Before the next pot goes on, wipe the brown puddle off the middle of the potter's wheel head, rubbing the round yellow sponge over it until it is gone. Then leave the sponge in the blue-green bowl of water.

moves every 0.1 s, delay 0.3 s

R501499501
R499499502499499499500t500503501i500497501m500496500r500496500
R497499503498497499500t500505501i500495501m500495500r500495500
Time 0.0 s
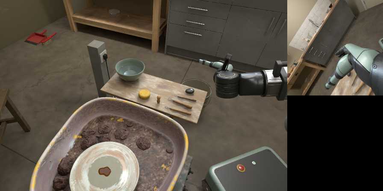C545 R574620421460522589589531533096t515488623i521606624m504606625r487607622e593598361

R492498506496494497500m500495500r500495500
R487497509493490494500t500505500i500495500m500495500r500495500
R482496513491486491500t500505501i500497500m500499500
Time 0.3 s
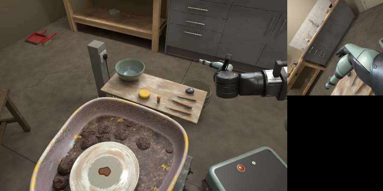C545 R573620421459522589589531533096t515489624i521604625m504604625r488604622e593597361

R478495516489483489500t500514502i500493501m500496500r500498500
R475495518489480488500t500503500i500499500m500499500
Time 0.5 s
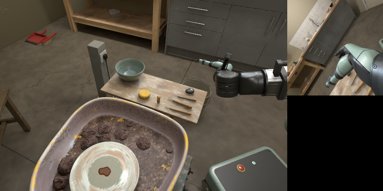C545 R572620421457524587589530535093t515493624i521600625m504601625r488601622e593596362

R473495519490479488500t500497499i500501500m500499500
R472495520492478488500
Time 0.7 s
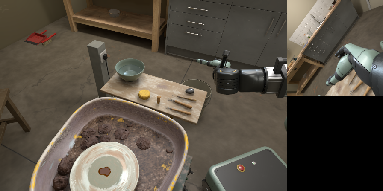C545 R569619423453531583587528540087t515497625i521597625m504599625r488598622e593594364

R472495520493477488500
R471494520495476488500
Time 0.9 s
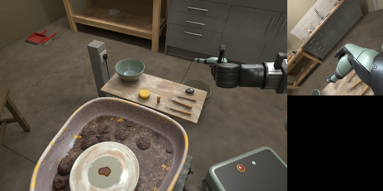C545 R565619425447539575585525547080t515502625i521595626m504598625r488598622e592591367

R471495520496476488500
R471495520498476488500
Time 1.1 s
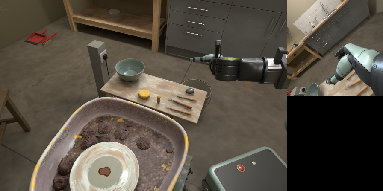C545 R561619428442545567581522555086t515497624i521597626m504598625r488598622e592589371

R471495520499476488500
R471495519501476488500
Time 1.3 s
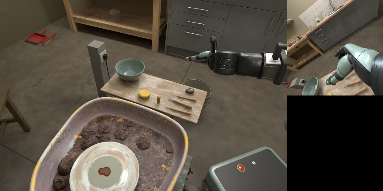C545 R556618430437551558575519564087t515496624i521597626m504598625r488598622e592587374

R471495519502475489500
R471496519504476489500
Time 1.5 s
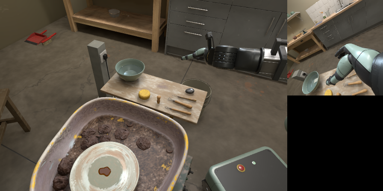C545 R552618432434555552569516570087t515496624i521597626m504598625r488598622e591586376

R471496520505476490500
R471496520506476490500
